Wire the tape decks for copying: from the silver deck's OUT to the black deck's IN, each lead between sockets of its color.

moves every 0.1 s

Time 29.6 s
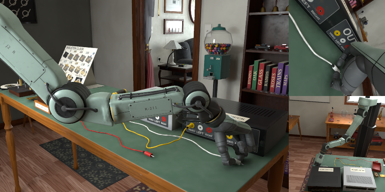C515 R569599429524593472581497559009t522536629i523576631m508552589r487548579e448550426

hold
hold
Rt500503500i500497500
Rt500504500i500495500
hold
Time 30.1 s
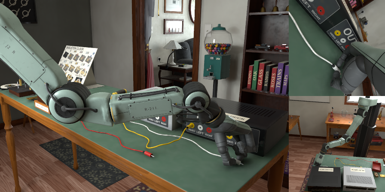C515 R569600429524593472580497559004t522539629i524573631m508552589r487548579e448550426

R500502500i500495500
Rt500501500i500495500
Rt500502500
Rt500503500i500495500
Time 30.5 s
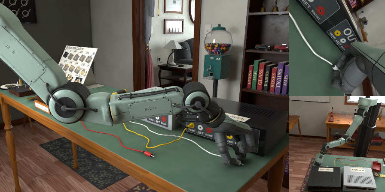C515 R569599429524593472580497559000t522541629i524569631m508552589r487548579e448550426

Rt500500499i500499500
Rt501503498i501496498m500500499r500500499
Rt501508496i501493496m500500496r500500496
Rt502510495i502491495
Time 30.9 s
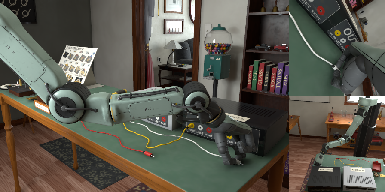C515 R569600429524593472580497559000t522541628i525568630m508552587r487549577e448550426

R500502500m500500496r500500496
Rt501511495i502490495m500500496r500500497
Rm500500496r500500497
Rm500500496r500501497
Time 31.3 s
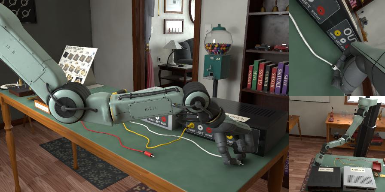C515 R569600429524593472580497559000t522542628i525568630m508552582r487549573e448550426

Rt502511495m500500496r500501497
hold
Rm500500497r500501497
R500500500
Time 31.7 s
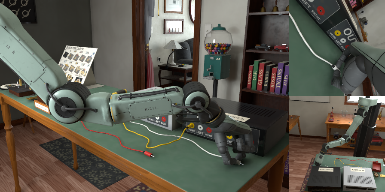C515 R569600429524593472580497559000t522542628i525568630m508552578r487550570e448550426

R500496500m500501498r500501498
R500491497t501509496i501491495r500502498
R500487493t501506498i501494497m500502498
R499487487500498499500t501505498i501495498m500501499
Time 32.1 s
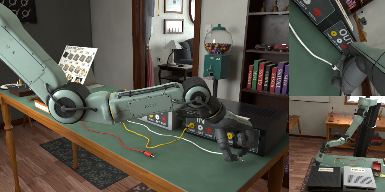C515 R569595427524593473580497560000t522542629i525568631m508554576r487552567e448550426

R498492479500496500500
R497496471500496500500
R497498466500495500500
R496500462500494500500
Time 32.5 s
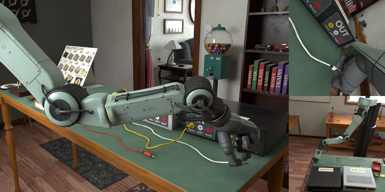C515 R568593414527593474575496566000t522542629i525567631m508554575r487552567e448550419

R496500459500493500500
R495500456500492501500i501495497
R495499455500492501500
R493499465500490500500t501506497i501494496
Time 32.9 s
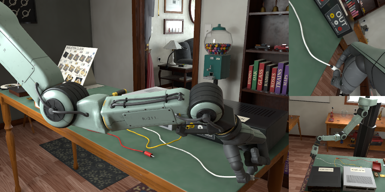C515 R565592395530593478567497575000t522542629i525567631m508554575r487552567e450547409

R487501485500484500500t501508496i501493496
R485502505500479500500t501509496i501492496
R486502520500476500500t501510495i502491495
R487502527500475501500t501511495i502490495
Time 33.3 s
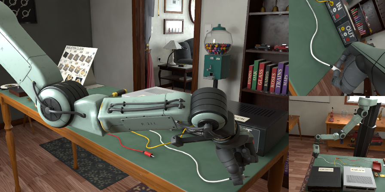C515 R559592399536593489538496592000t522542629i525567631m508554575r487552567e450545404

R488503529500474501500i502490494
R488504527500476501500
R489507524500479501500
R492510519500485501500
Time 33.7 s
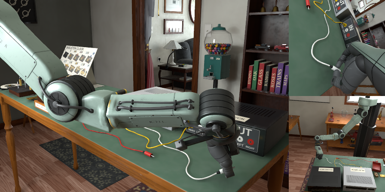C515 R554594410537593501505497600000t522542629i525567631m508554575r487552567e454541405

R495513512500493501500
R497514506t502509496i502491495
R499512503t501506497i501494497
R500508501t501504498i501495498
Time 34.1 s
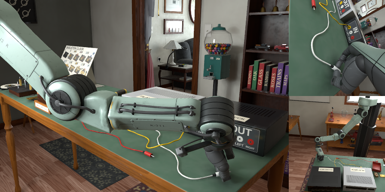C515 R553599413537593502502497600000t522542629i525567631m508554575r487552567e455541406

Ri501495497
hold
Rt501505498
hold
Rt500502499i500498499
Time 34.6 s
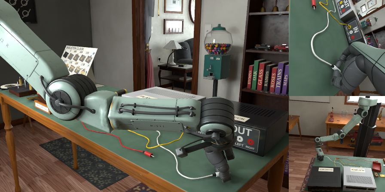C515 R553599413537593502502497600000t522542628i525567631m508554575r487552567e455541406

Rt500499500i500499500
Ri500501500
hold
Rt500499500i500502500
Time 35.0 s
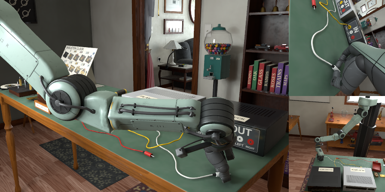C515 R553599413536593502502497600001t522540629i525568631m508554575r487552567e455541406

Rt500498500i500502500
Rt500494500i499505500m500500501r500500501
Ri499507500m500499506r500498505
Rt500497500m500499507r500498506
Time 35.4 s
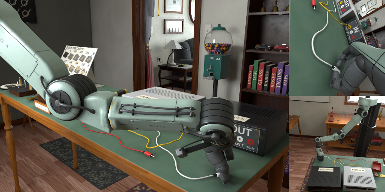C515 R553599413537593502502497600007t522537628i524572631m508554576r487552567e455541406

Rt500501500m500500507r500499506
R500496500m500500507r500499507
R499486500m500499506r500499506
R499483499502505500500m500499505r500498505
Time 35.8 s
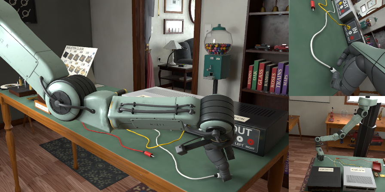C515 R553598413537593502502497600009t522536628i524576631m508553586r487550576e454542407

R499488499505514500500
R499494499507520500500
R499498499508523500500
R500500499508525500500
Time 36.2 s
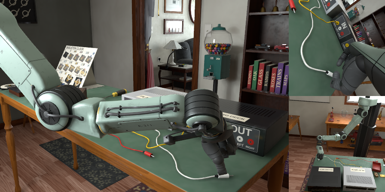C515 R553592413537593501524489596008t522537628i524576631m508552589r487548580e446549408

R499500499508526501500
R499499499509525501500
R499499499509525500500
R499500499508525500500
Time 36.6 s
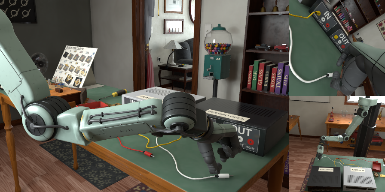C515 R552592412535594499560478577008t522537628i524576631m508552589r487548580e435558412

R499500499508525500500
R499500499508525500500
R499500500508525500500
R499500500508525500500
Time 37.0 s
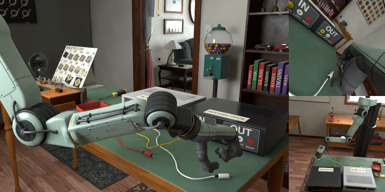C515 R552591411534594498586470541008t522537628i524576631m508552589r487548580e427563417

R498500500508525500500
R498501499508525501500
R499501500507525501500
R499500500507524500500
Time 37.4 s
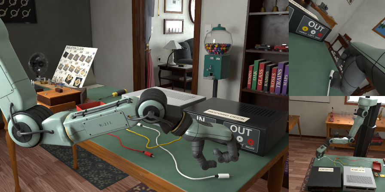C515 R551591411532595497595468501008t522537628i524576631m508552589r487548580e421566422

R499500500508524500500
R498501500508525501500
R498500500508525501500
R498500500508525501500
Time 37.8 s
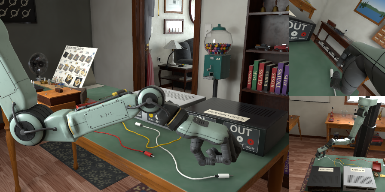C515 R550590411530595498588471462008t522537628i524576631m508552589r487548580e421566426

R498500500508525501500
R498501500508525501500
R499501501508525502500
R499500501508526502500
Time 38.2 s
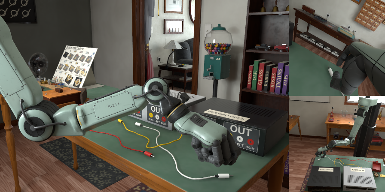C515 R549590411529596498570478432008t522537628i524576631m508552589r487548580e426564429

R498500501508526501500
R498501501509525501500
R498500501509525502500
R498500500508525502500
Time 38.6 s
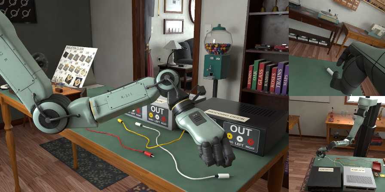C515 R548589411528596500538489408008t522537628i524576631m508552589r487548580e435560432

R497501500508525502500
R497504501507521502500
R497510501504511501500
R497512500
